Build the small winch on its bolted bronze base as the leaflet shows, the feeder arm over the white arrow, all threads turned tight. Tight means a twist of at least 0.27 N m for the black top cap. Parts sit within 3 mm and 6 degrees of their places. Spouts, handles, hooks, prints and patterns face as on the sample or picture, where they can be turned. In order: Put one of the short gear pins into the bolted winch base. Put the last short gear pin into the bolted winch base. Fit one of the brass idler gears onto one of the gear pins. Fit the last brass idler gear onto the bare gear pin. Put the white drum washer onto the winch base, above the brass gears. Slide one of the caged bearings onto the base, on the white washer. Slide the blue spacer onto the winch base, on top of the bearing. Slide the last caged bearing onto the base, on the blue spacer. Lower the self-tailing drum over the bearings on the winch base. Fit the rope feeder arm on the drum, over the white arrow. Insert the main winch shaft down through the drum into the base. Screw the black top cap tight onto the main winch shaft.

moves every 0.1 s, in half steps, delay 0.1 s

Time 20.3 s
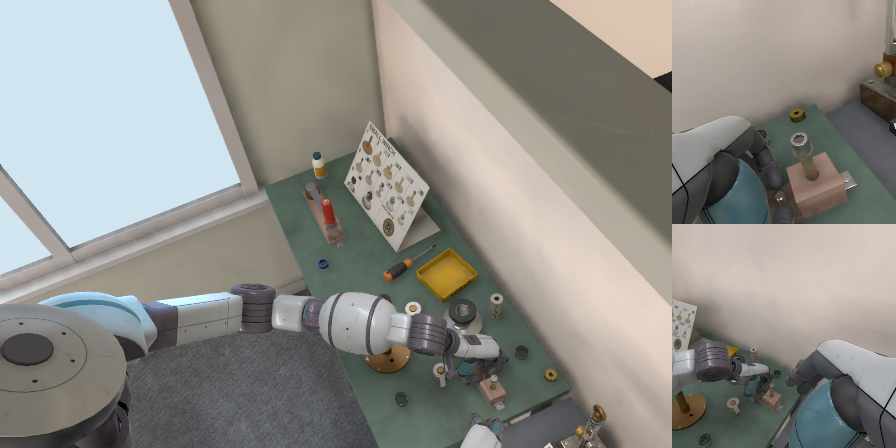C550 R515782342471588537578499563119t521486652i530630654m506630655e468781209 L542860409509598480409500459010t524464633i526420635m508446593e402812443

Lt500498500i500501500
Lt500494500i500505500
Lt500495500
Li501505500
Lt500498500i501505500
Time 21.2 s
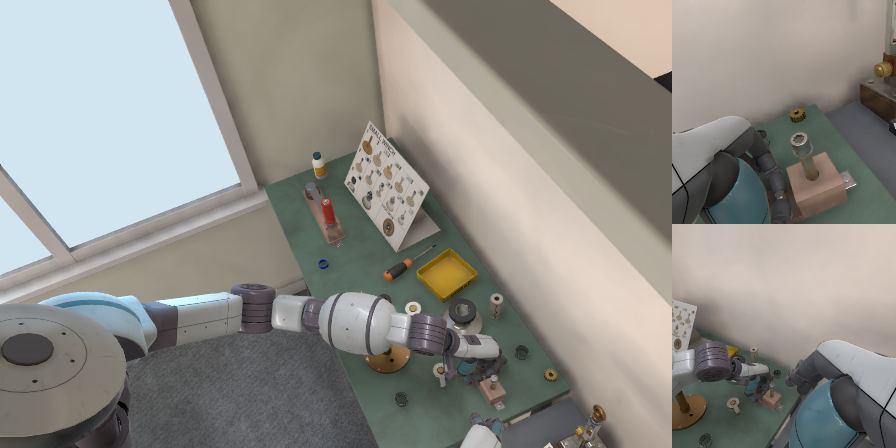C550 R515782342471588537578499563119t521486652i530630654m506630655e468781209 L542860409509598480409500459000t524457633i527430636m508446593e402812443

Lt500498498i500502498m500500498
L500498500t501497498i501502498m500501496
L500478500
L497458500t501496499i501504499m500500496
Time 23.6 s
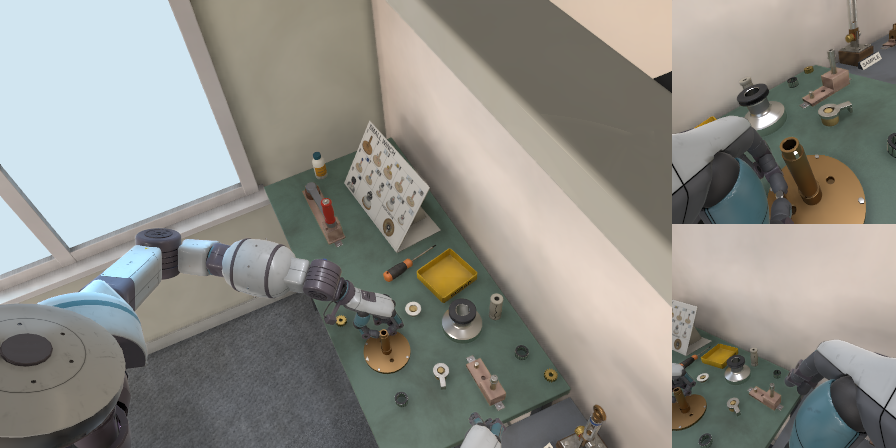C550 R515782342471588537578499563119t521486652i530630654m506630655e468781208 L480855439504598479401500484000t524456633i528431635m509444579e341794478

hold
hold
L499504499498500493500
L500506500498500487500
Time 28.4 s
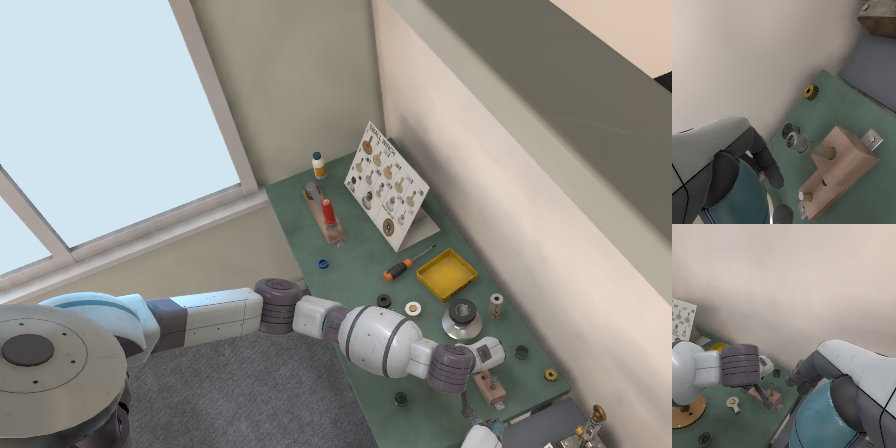C550 R515782342471588537578500563119t521486652i530630654m506630655e468781209 L538850416481589542409499459010t524463633i526420636m509446593e421802435

L504510501
L500502503501502499500
L500502500
L500504500
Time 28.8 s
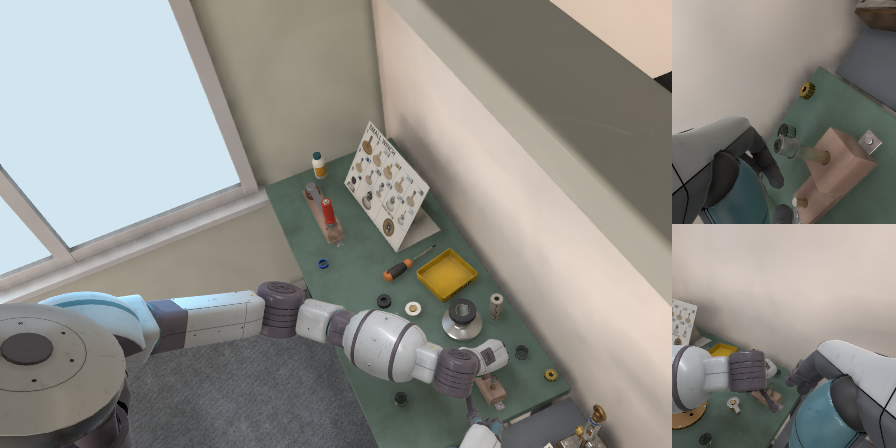C550 R515782342471588537578500563119t521486652i530630654m506630655e468781209 L539852416482588543408500460010t524463633i526420636m509446593e421802435

L497518509
L495532514
L493534513
L497528506
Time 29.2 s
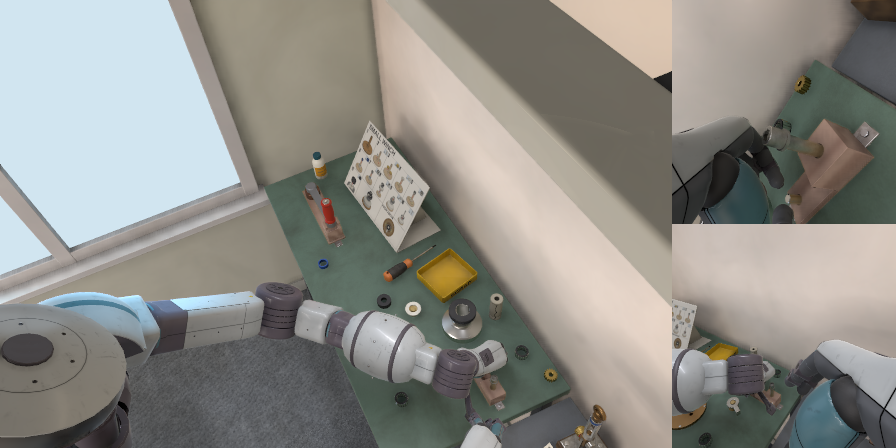C550 R515782342471588537578500563119t521486652i530630654m506630655e468781209 L538857418481588543408500460010t524463633i526420636m509446593e420804435

L499516501
hold
L500500500
hold
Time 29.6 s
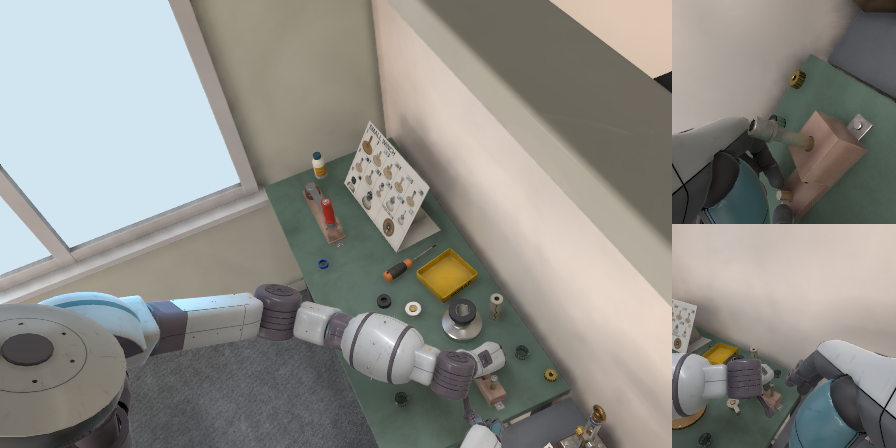C550 R515782342471588537578500563119t521486652i530630654m506630655e468781209 L538859419482589543408500460010t524463633i526420636m509446593e419804435

Lt500501500i500502500
Lt500498500i500505500
hold
Lt501496500i501505500
Lt500496500i500505500
Li501505500
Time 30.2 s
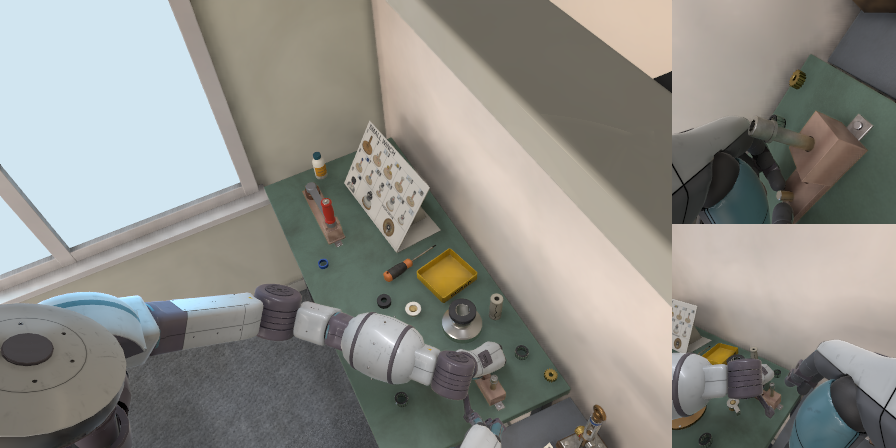C550 R515782342471588537578500563119t521486652i530630654m506630655e468781209 L538859419482589543408500460003t524460633i527427636m509446593e419804435

Lt500497500i501505500
Lt500496500i501505500
Lt500496500i500505500
Lt500500499i500501499
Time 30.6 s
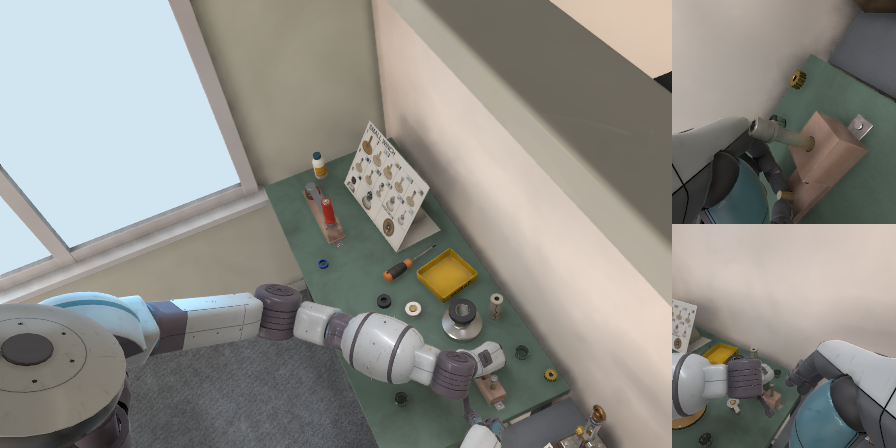C550 R515782342471588537578500563119t521486652i530630654m506630655e468781209 L538858419482589543408500460000t524457634i527431636m509446593e419804435

Lt501498498i501503498m500500497
Lt501497497i501503497m500501496
L500498500t501495498i501504498
L499484501t500496499m500500496
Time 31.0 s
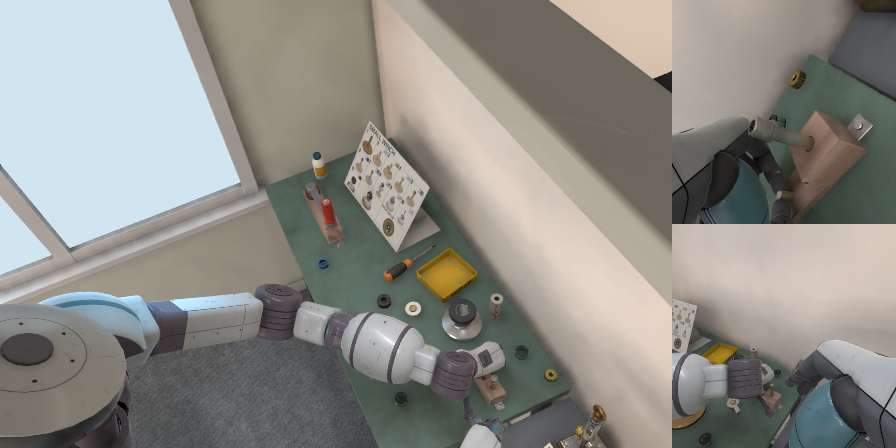C550 R515782342471588537578500563119t521486652i530630654m506630655e468781209 L538859419482589543408500460000t524457633i528432635m509446589e419804435

L494468506t500498500i500502500m500500496
L475464518500504500500m500500496e480490539
L451474534500510500500m500499497
L426482543500516500500m500499499
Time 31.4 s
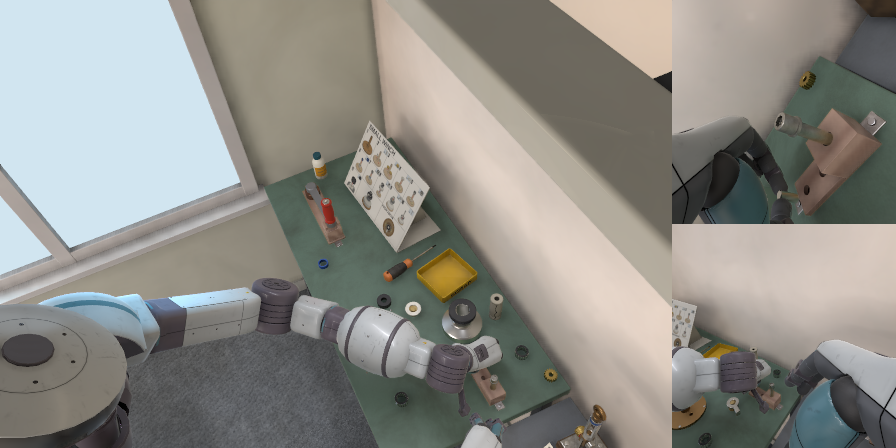C550 R515782342471588537578500563119t521486652i530630654m506630655e468781208 L533852422484588544407501463000t524457633i527431636m509446585e414803442

L407484539499518501500
L399484525499520501500i500503498e404496577
L395486508500520503500t501497499i501504498m500500499e407492569
L394490492500520503500m500500497e409494557
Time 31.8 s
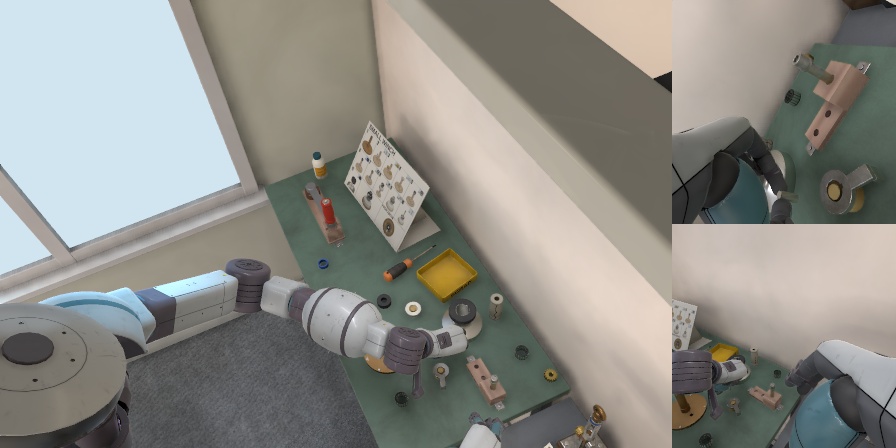C550 R515782342471588537578499563119t521486652i530630654m506630655e468781209 L512849428490588546403501477000t524457633i527431636m509445584e394803458

L395498482499518501500t501496498i501504498e412496549
L396512487499518501500m500499497e410494544
L405522495500518503500i500505498m500499497e413490539
L429532504500512503500e433494527
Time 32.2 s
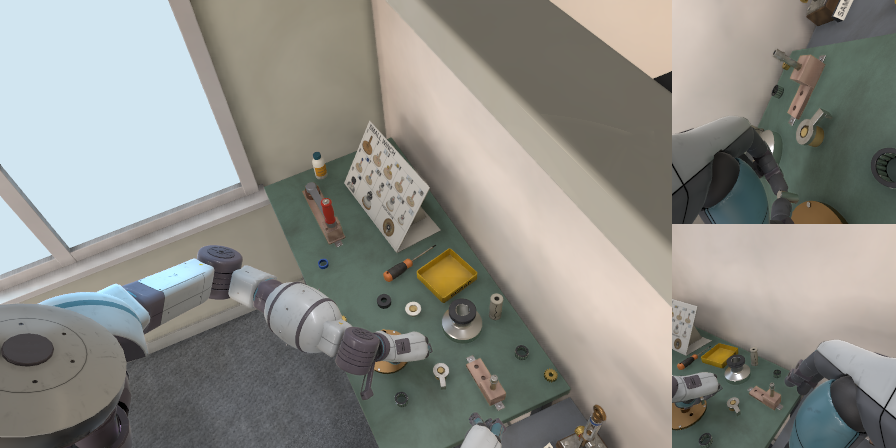C550 R515782342471588537578499563119t521486652i530630654m506630655e468781208 L491850425497588547400501491000t524457633i528432635m509444580e375802468

L459534508e456498514
L480526506t500496499i501504498
Lt500498500i500502499m500500501
Lm500501503
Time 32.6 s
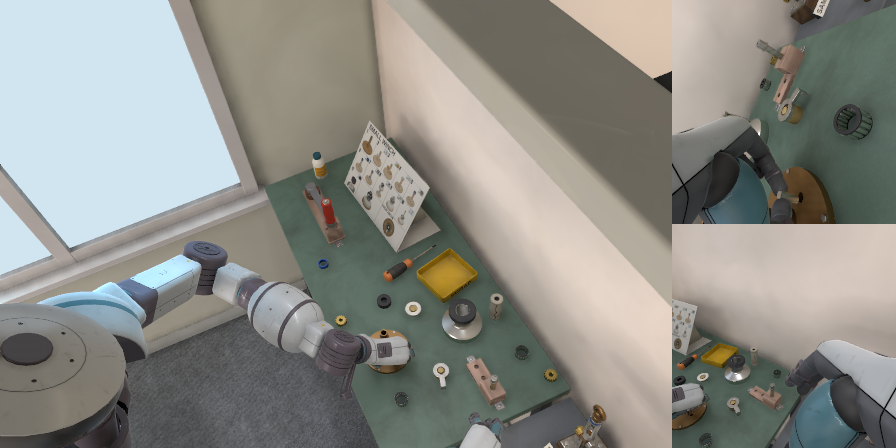C550 R515782342471588537578500563119t521486652i530630654m506630655e468781209 L485855426497589546400500493000t524457633i527432636m509444579e369801470

Lm500501504
L500500500m500501504
L500502500498500493500
L501504501498500487500
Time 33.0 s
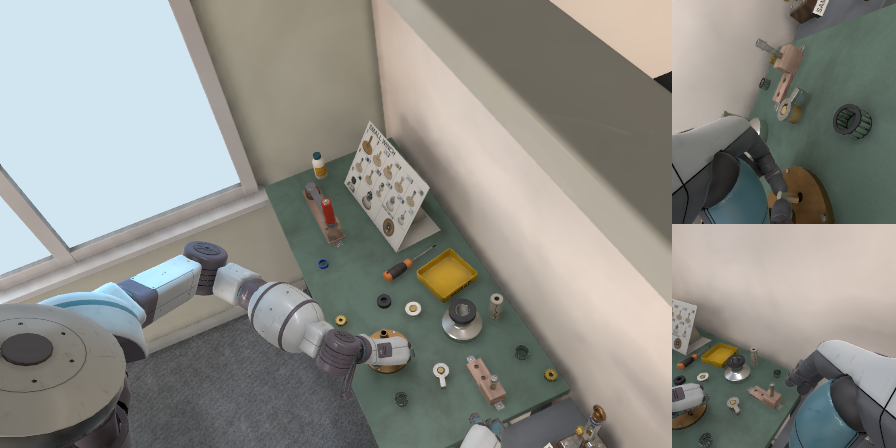C550 R515782342471588537578500563119t521486652i530630654m506630655e468781209 L485855426499589546400502493000t524457634i527432636m509446584e368801470

L499504501498500487500
L500502503497500489500
L500506500498500493500
L500512500
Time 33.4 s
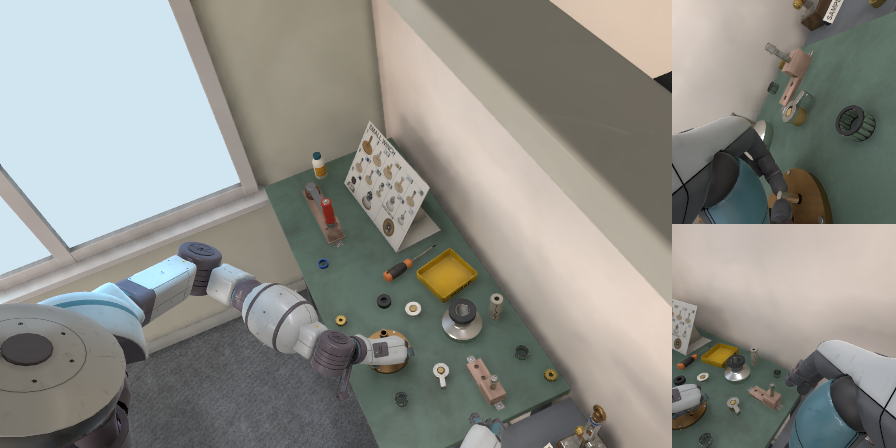C550 R515782342471588537578500563119t521486652i530630654m506630655e468781209 L485856427505589545401509493000t524457634i527432636m509446584e364802470

L501514499
L501514501
L500508500
hold
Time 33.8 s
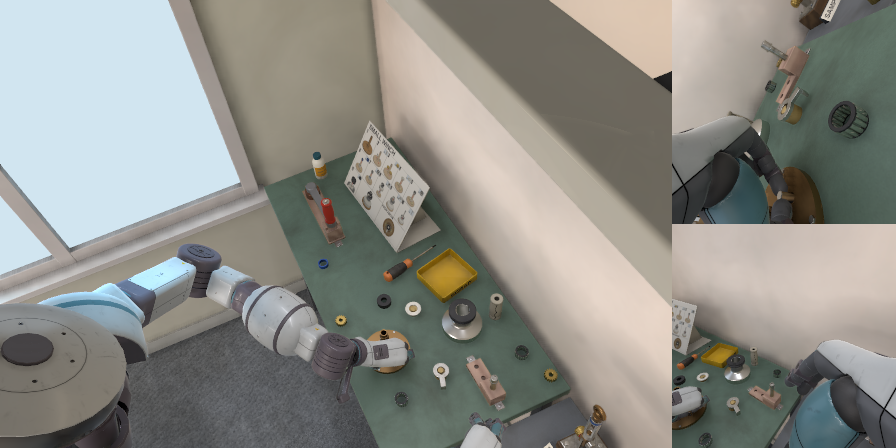C550 R515782342471588537578500563119t521486652i530630654m506630655e468781209 L486858427505589545401510493000t524457634i527432636m509446584e364803469

hold
hold
Lt500499499i500501499
Lt500499500i500501500
Lt500501500i500499500
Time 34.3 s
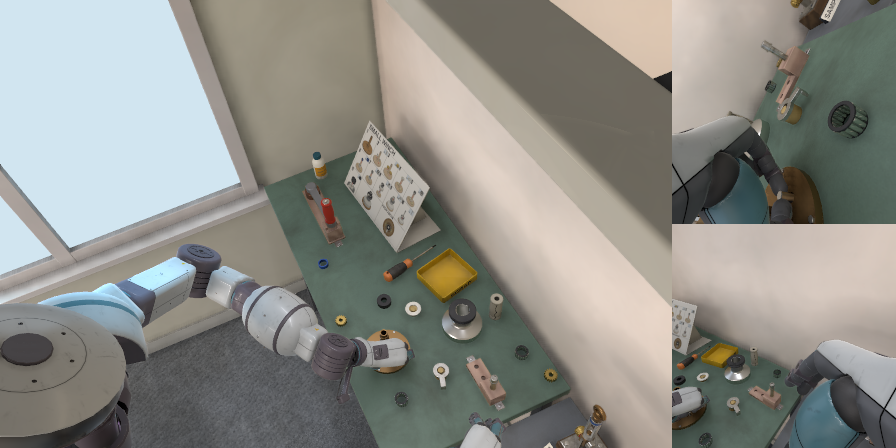C550 R515782342471588537578500563119t521486652i530630654m506630655e468781209 L485858426505589545401510493000t524458633i527432636m509446584e364803469

Lt500501500
Lt500502500i500498500
hold
Lt500505500i499494500
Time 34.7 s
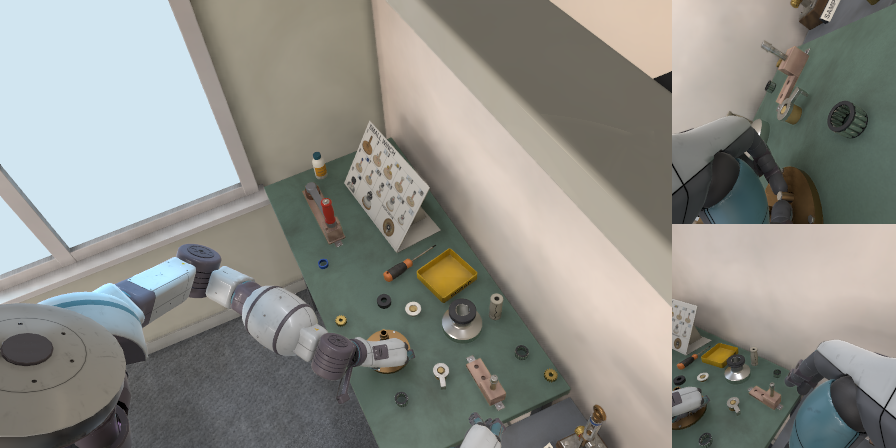C550 R515782342471588537578500563119t521486652i530630654m506630655e468781209 L485858426505589545401510493001t524459634i527430636m509446584e364803469

Lt500507500i498488499m500500504
Lm500500506
Lt501505500i500495500m500500507
hold
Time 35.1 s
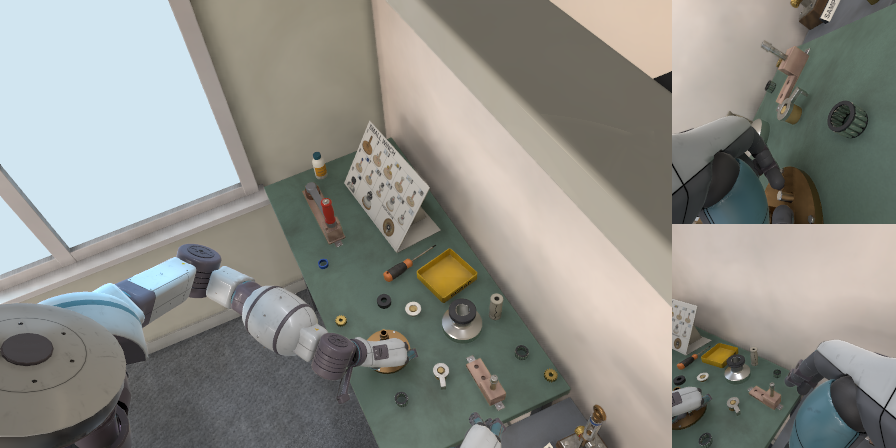C550 R515782342471588537578500563119t521486652i530630654m506630655e468781209 L485858426505589545401510493012t523465633i526419635m509446589e364803469

Li500501500m500500503
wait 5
Lt501500500
hold
Lt500499500
hold
hold
hold
hold
L500480497t500506502i500495500
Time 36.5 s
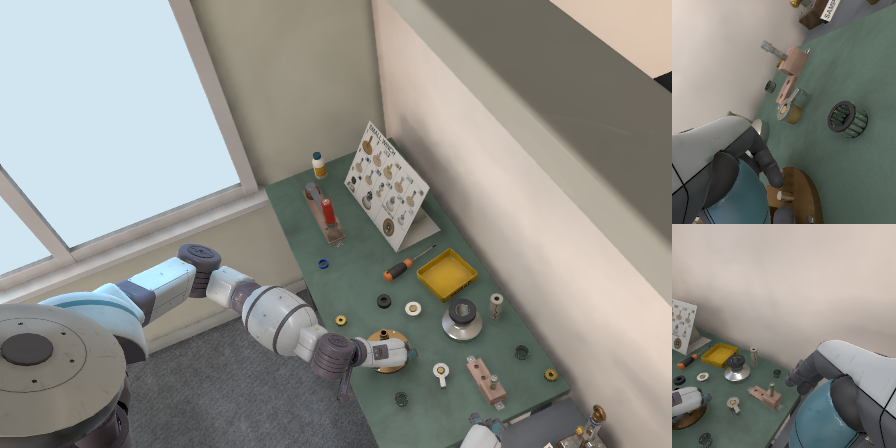C550 R515782342471588537578500563119t521486652i530630654m506630655e468781209 L485858426505589545401510493013t524466633i526420635m509446593e364803469

L500456494499500499500t500510501i499492500
L503428489493498499500t500509500i499491500e513480515
L502414480484496499500t500503499i499495500e520476517
L501402482475492501500t500499499
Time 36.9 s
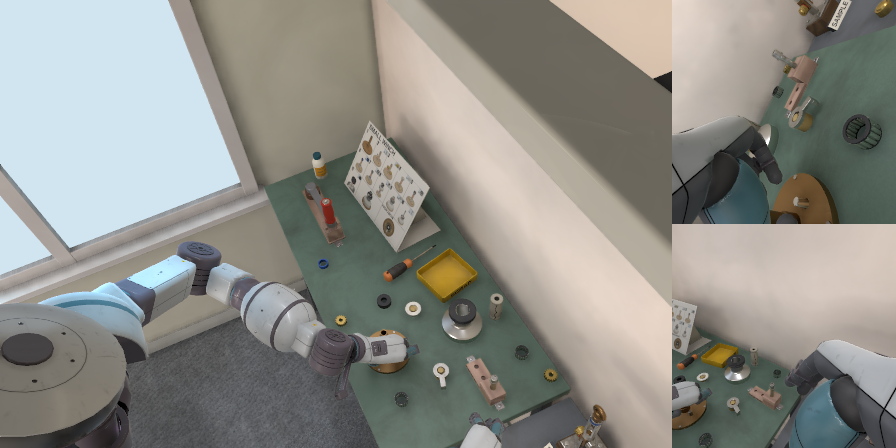C550 R515782342471588537578500563119t521486652i530630654m506630655e468781209 L486847424506591542401510492026t524475634i525411635m509446593e366800472

L497402492469490501500
L486418512470490499500
L470440535472492498500
L453470560469492498500e412446546
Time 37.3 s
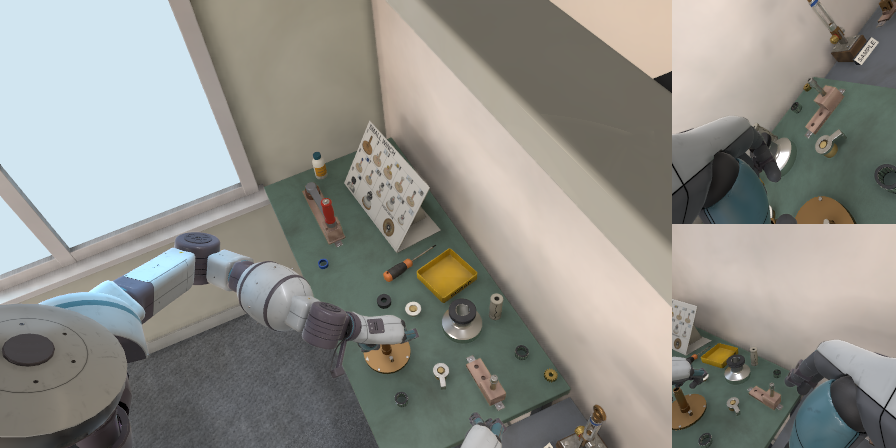C550 R515782342471588537578500563119t521486652i530630654m506630655e468781209 L484829423505597522402508484025t524474633i525410635m509446593e361794477

L441496579466490498500e385434548
L435518585465488497500e369430541
L435532585464488494500e369426533
L437540581464488494500e379420525
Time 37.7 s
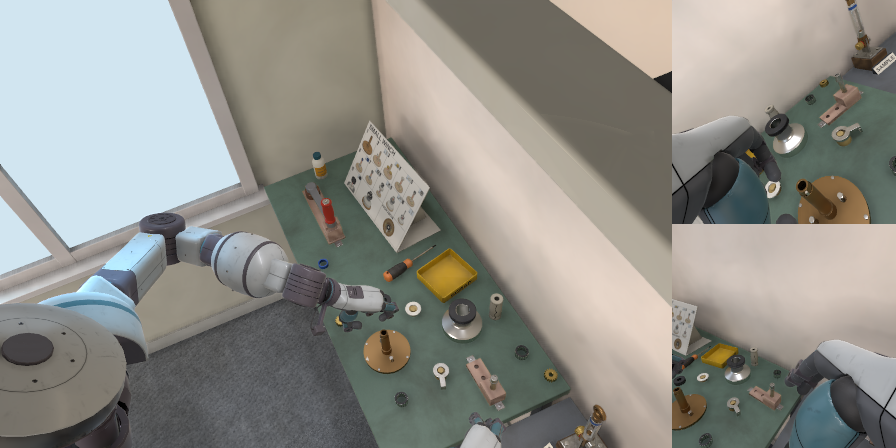C550 R515782342471588537578499563119t521486652i530630654m506630655e468781208 L471829439506600498403505474025t524474633i525410635m509446593e336779486

L438548576464490494500e393416519
L439556572464490491500
L438564565464488491500
L446574551467488491500
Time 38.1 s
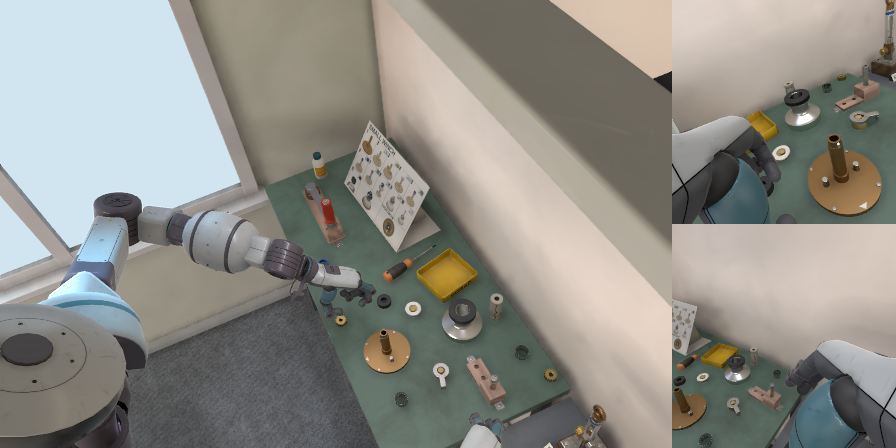C550 R515782342471588537578499563119t521486652i530630654m506630655e468781208 L458839453512595473406502466025t524474633i525410635m509446593e316762489

L458578535470490491500
L475570515479494493500
L492550500487496496500
L501526493
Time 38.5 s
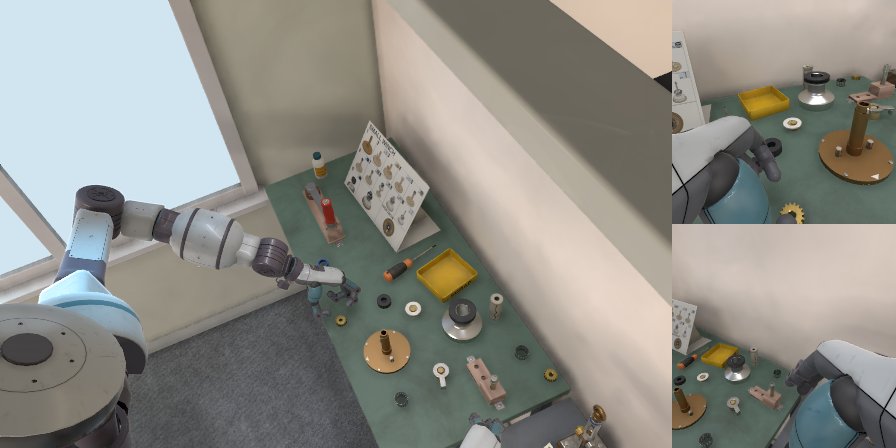C550 R515782342471588537578500563119t521486652i530630654m506630655e468781209 L451854458519588456408500460025t524474633i525410635m509446593e312762488

hold
hold
hold
L501514493
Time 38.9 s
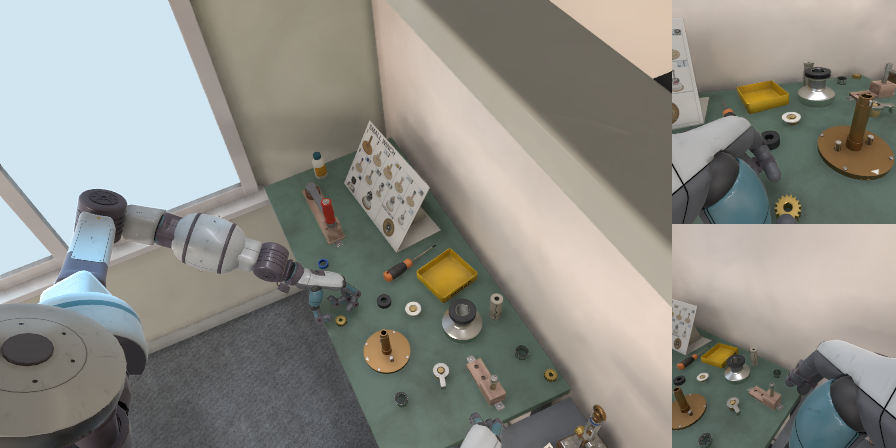C550 R515782342471588537578500563119t521486652i530630654m506630655e468781209 L451856458520587455409500459025t524474633i525410635m509446593e312763488

L505528486
L504532487
L501524496500498500500
L500514500
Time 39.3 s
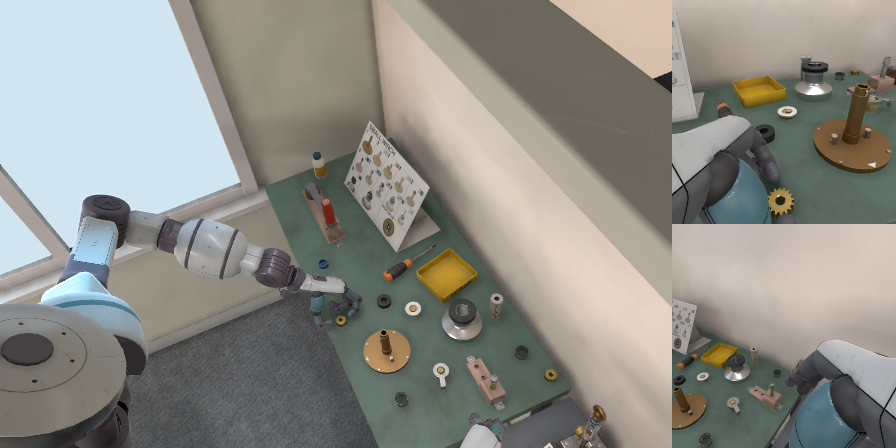C550 R515782342471588537578500563119t521486652i530630654m506630655e468781209 L452861455520587455409500459025t524474633i525410635m509446593e313768486

hold
hold
hold
Lt500497500i501503500
Lt500495500i501505500
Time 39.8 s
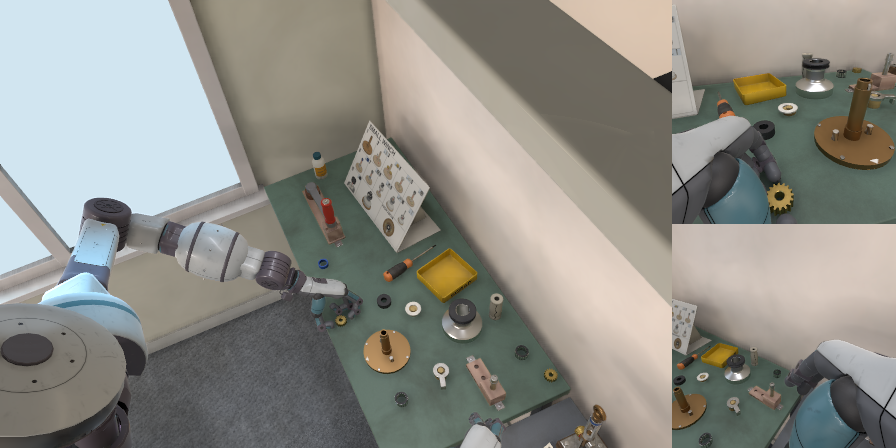C550 R515782342471588537578500563119t521486652i530630654m506630655e468781209 L452862455520587455409500459024t524473633i525411635m509446593e313769486

hold
Li500505500
Lt499498500i500504500
Lt499498500i500504500
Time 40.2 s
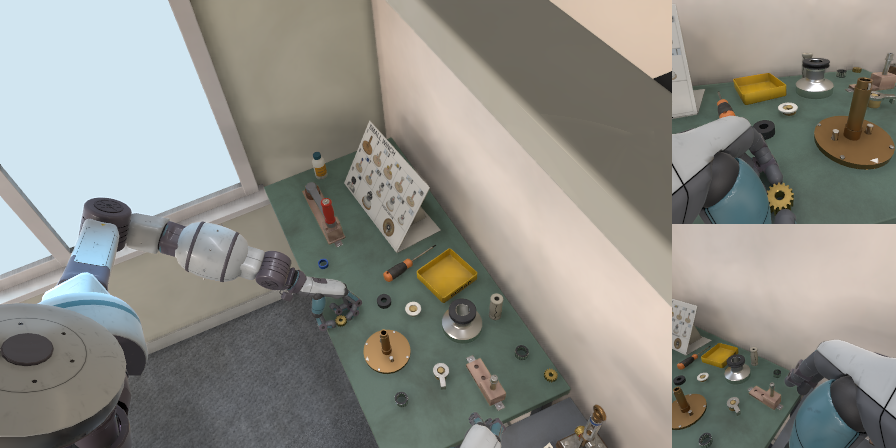C550 R515782342471588537578500563119t521486652i530630654m506630655e468781209 L452862455520587455409500459016t525469633i526418635m509446593e313769486

Lt499497500i500504500
Lt500498500i500499500
Lt500499499i500501499
Lt500498499i500503499m500500497
Lt500497499i501505499m500501496
Lt500499499i500503499
L504492498500502500500t500499500m500500496
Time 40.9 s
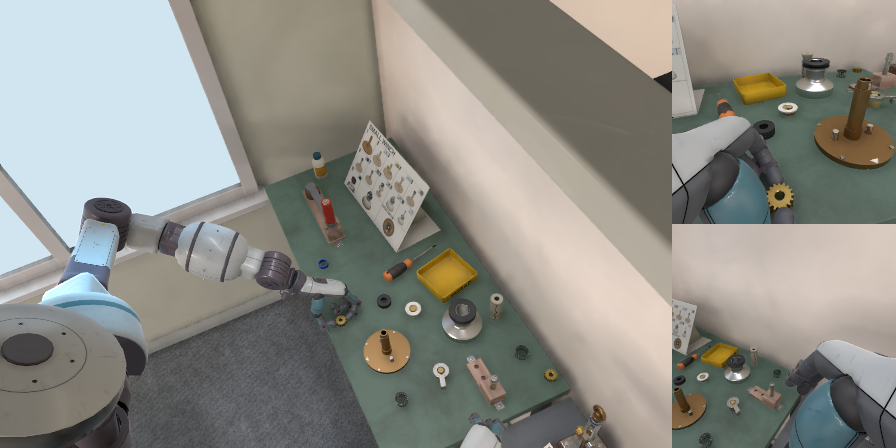C550 R515782342471588537578500563119t521486652i530630654m506630655e468781209 L452862455520587455409500459013t524467633i526419635m509446590e313769486

L510476496500504500500m500500496
L527466487500508500500
L548470474500512500500m500499497
L566474460500516500500t500498499i501503499
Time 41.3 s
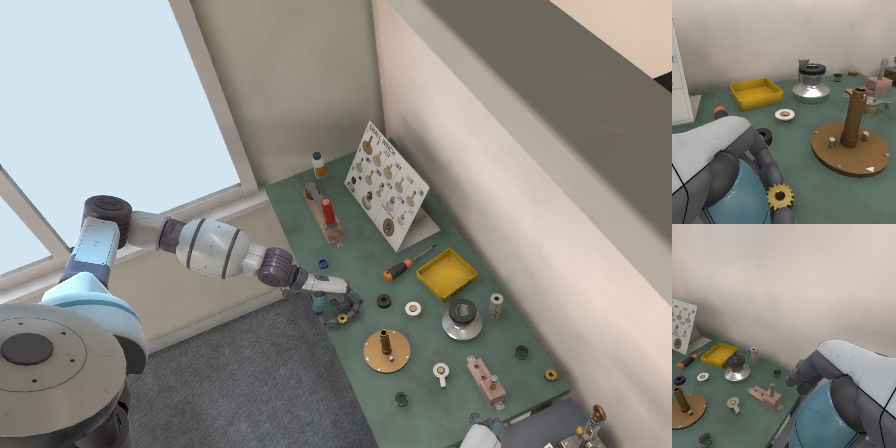C550 R515782342471588537578500563119t521486652i530630654m506630655e468781209 L456857453518587455407500463013t524467634i526419635m509446585e317769487

L574474455500520500500i501504499m500499497e566538500
L577478449500522500500t500497499m500499497e574540498
L577484449500520500500t500497498i500505498m500500497
L563496458500516500500t500496498m500499497
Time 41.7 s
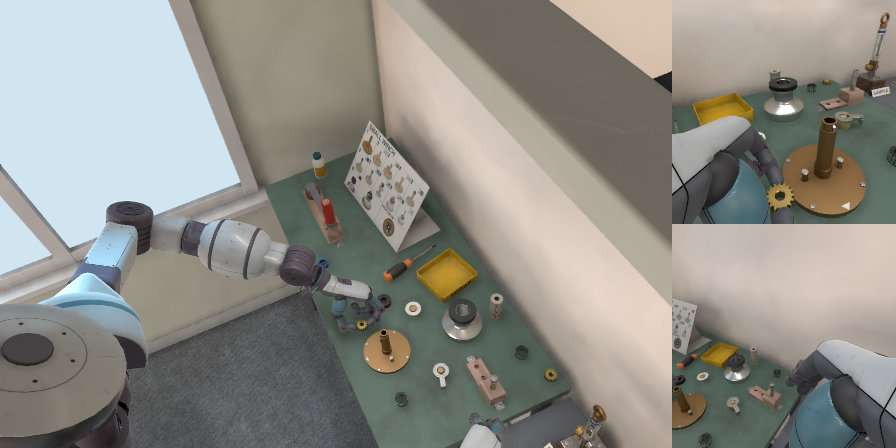C550 R515782342471588537578500563119t521486652i530630654m506630655e468781209 L471852443512587452403500477014t524467633i526419635m509445582e333779486

L545508471500512500500i501506498
L524514484
L508508494t500497499i501505498m500500499
L501502499499500499500t500498499i500504498
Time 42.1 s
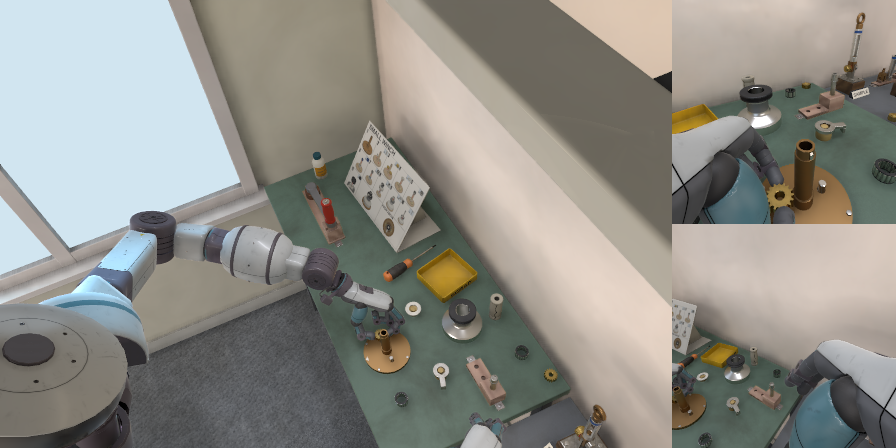C550 R515782342471588537578500563119t521486652i530630654m506630655e468781209 L480854438508587452401500484014t524466633i526420635m509444579e340784484

Lt500500499i500502499m500500501
Lt500499499i500503499m500501502
Lt500498499i501504499
L499500501t500497499i501505498
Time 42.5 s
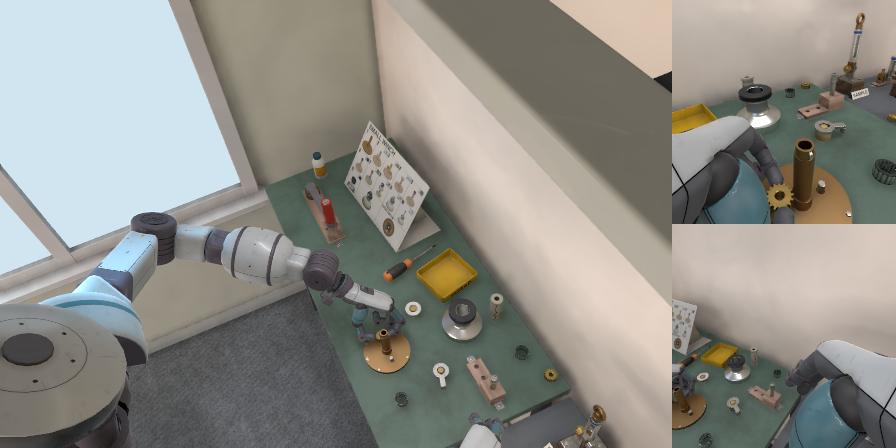C550 R515782342471588537578500563119t521486652i530630654m506630655e468781209 L480854437508587451401500484014t524466633i526419635m509445581e340784484

L499502501m500499499
L499508501t500496499i501506498
L499516499m500499498
L499522499
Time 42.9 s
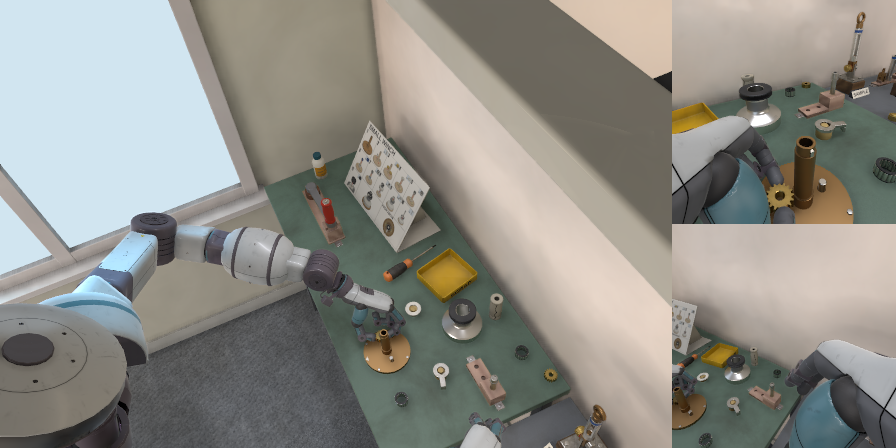C550 R515782342471588537578500563119t521486652i530630654m506630655e468781209 L479856438508587451401500484014t524466633i526420635m509444579e340785483

L500522500
L501516501
hold
L500500500
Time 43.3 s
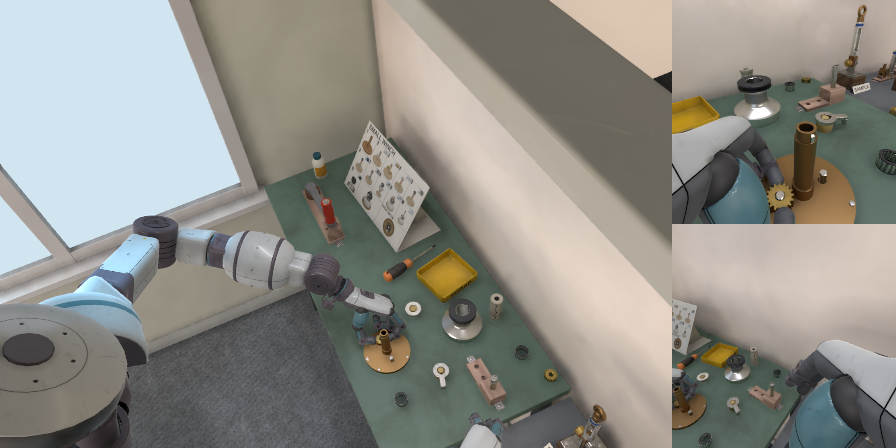C550 R515782342471588537578500563119t521486652i530630654m506630655e468781209 L479859438508587451401500484014t524466633i526420635m509444579e340786483

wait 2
Lt500498499i500503499
Lt499500500i500501500
Lt500501500i500499500
hold
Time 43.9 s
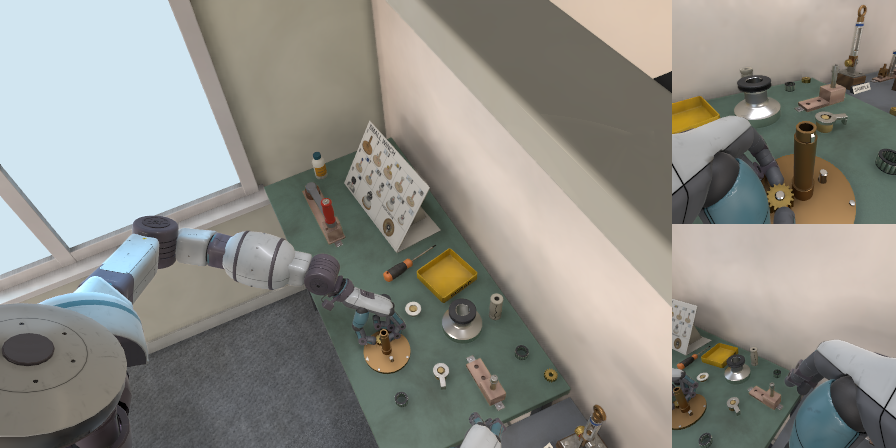C550 R515782342471588537578500563119t521486652i530630654m506630655e468781209 L479859438508587451401500484015t524467634i526419636m509444579e340786483

Lt500501500i500499500
Lt500502500
Lt500506501i499495499m500500501
Lt500508500i499491499m500501506
Lt500505499i499493499m500500507
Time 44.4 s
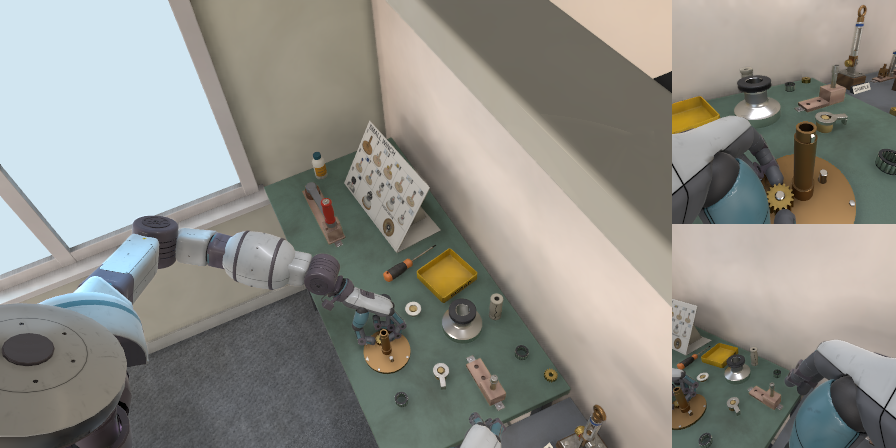C550 R515782342471588537578500563119t521486652i530630654m506630655e468781209 L479859438508587451401500484021t524471634i525415635m509444579e340786483

Lt500502499m500500507
Lt500499499m500500507
Lt500499500m500501506
L500488500503502500500m500501505
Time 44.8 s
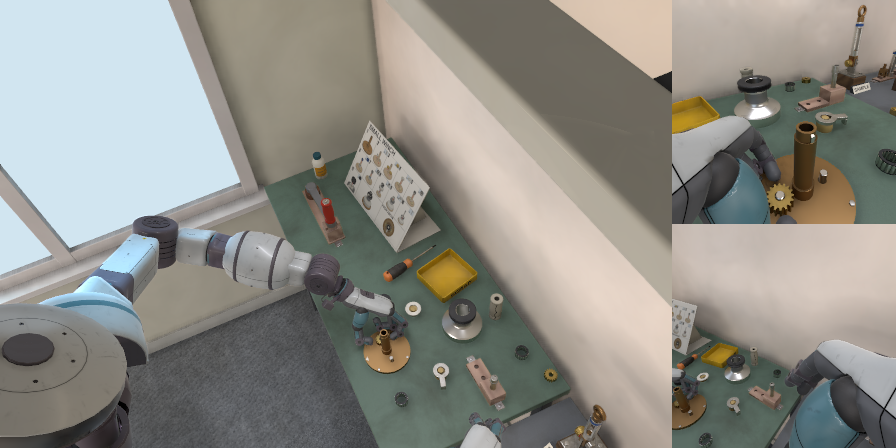C550 R515782342471588537578500563119t521486652i530630654m506630655e468781209 L479859438508587451401500484027t524474633i525410635m509445589e340786483

L500468503503504500500
L503442506507510501500
L504424507514520503500
L516412501518526501500
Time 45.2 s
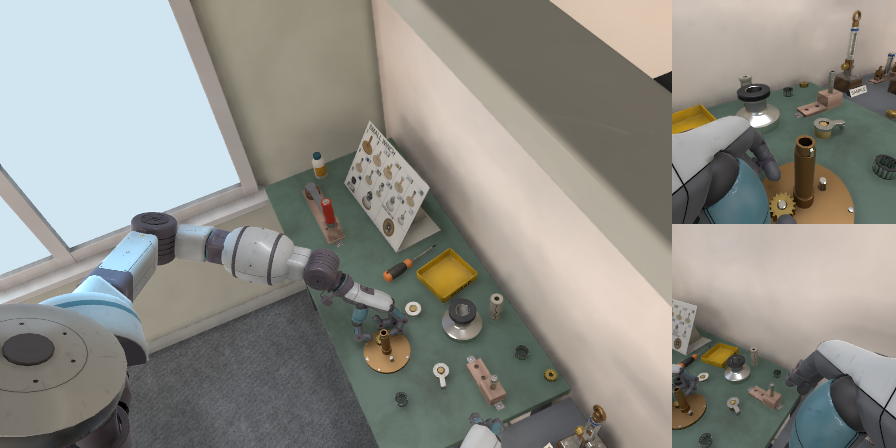C550 R515782342471588537578500563119t521486652i530630654m506630655e468781209 L479851438505589455401500489026t524474633i525410635m509446592e341781485

L531412494521530501500e551470516
L552424486521532501500
L575442480521530498500
L586464474521530498500
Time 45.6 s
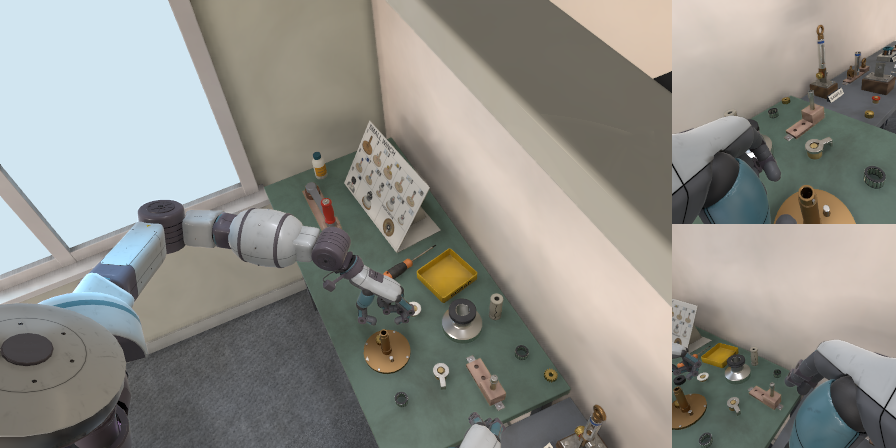C550 R515782342471588537578500563119t521486652i530630654m506630655e468781209 L487834438497595469401501511026t524474633i525410635m509446592e356778487

L593478473523530497500
L594488471521530495500
L591498471520530494500
L591504471520530491500
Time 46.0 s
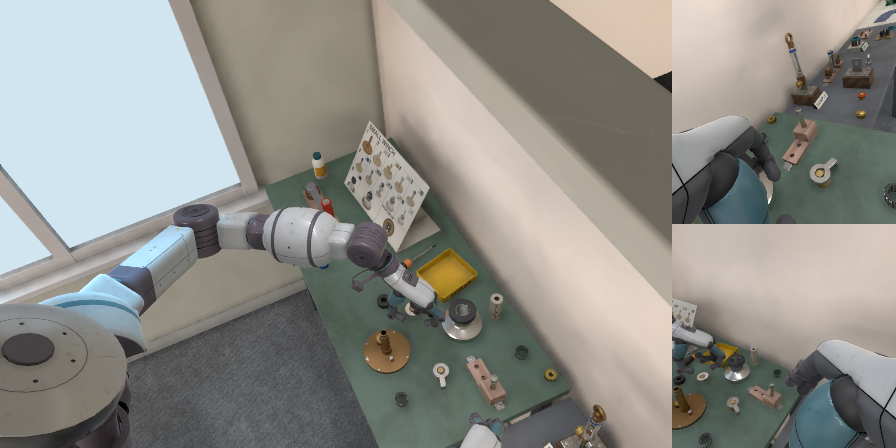C550 R515782342471588537578500563119t521486652i530630654m506630655e468781209 L507830432495599485406500534026t524474633i525410635m509446592e380781481

L591510471521530490500e595500464
L591514471520528488500e591496460
L590516470518528487500
L587518470518530487500
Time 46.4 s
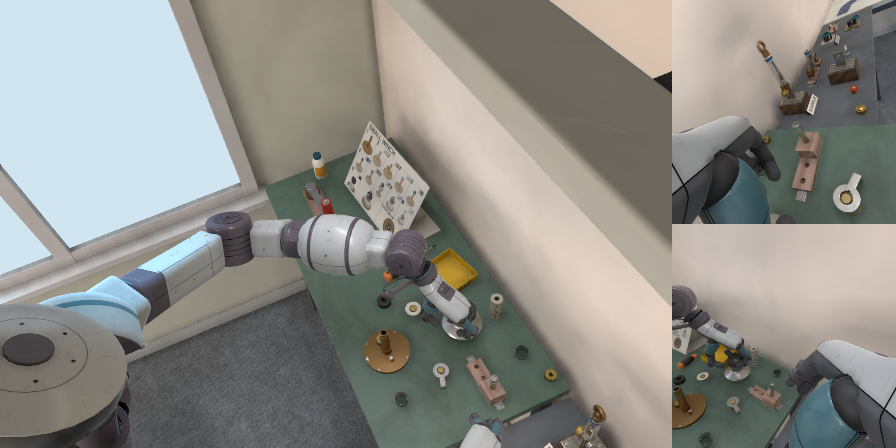C550 R515782342471588537578500563119t521486652i530630654m506630655e468781209 L527832427500600500416500554026t524474633i525410635m509446592e400781472

L586524471519530485500
L587524470518530484500
L586526468515528484500
L584528470514528483500
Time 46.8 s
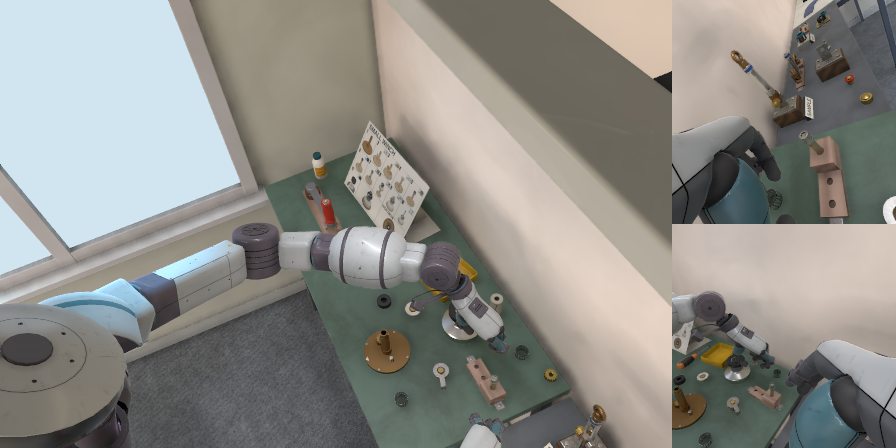C550 R515782342471588537578500563119t521486652i530630654m506630655e468781209 L547837421512599512430500572026t524474633i525410635m509446592e417781459

L581532470514530480500
L581532470514530480500
L580534469512530481500
L577540469511530480500
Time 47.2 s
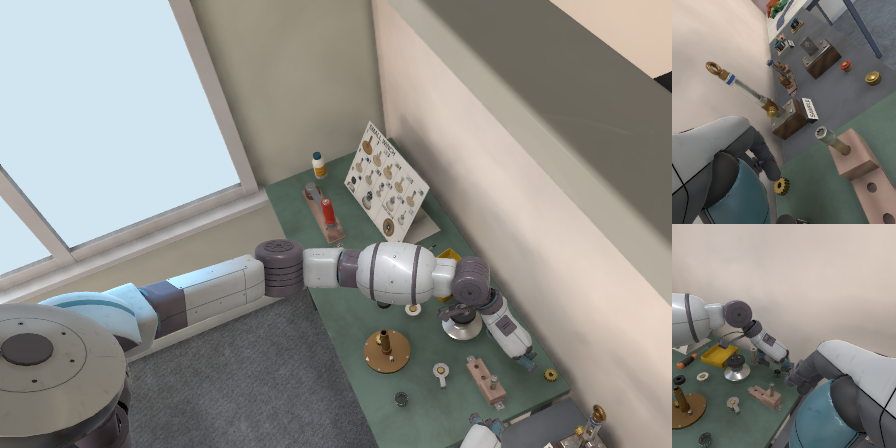C550 R515782342471588537578500563119t521486652i530630654m506630655e468781209 L565843414527595517448500585026t524474633i525410635m509446592e431781444

L576544470509528479500
L565544476507522481500
L548540485504514487500
L525532494504508493500
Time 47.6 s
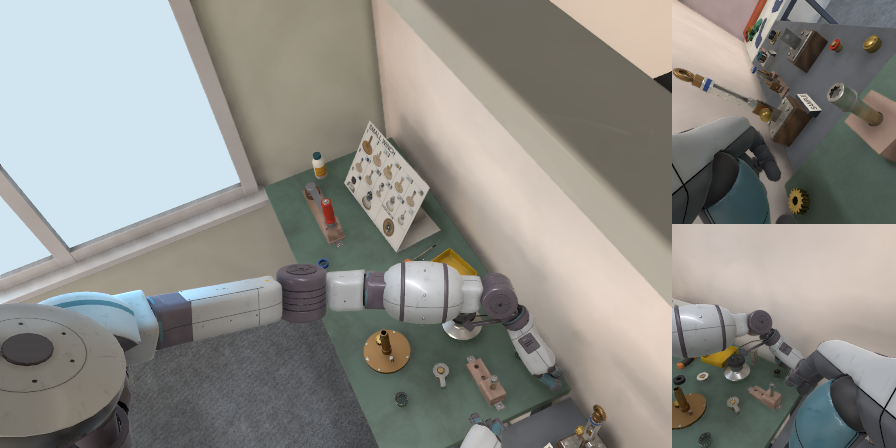C550 R515782342471588537578500563119t521486652i530630654m506630655e468781209 L581852408542589515465501594026t524474633i525410635m509446592e444780425

hold
L500504503
hold
hold
